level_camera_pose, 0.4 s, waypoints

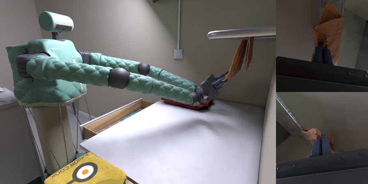R 489 206 865, 71 -64 -31, 59 77 -25, 4. L 589 206 1023, 70 -64 -30, -59 -77 25, 3. Base. Camera 1285, -1 29 96, 100 4 0
R622551466571436469559577475004 L647551506570436470441423525003 B500500500

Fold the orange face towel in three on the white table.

R623552467571437470558577475005 L648552507571437469442423525000 B499499500
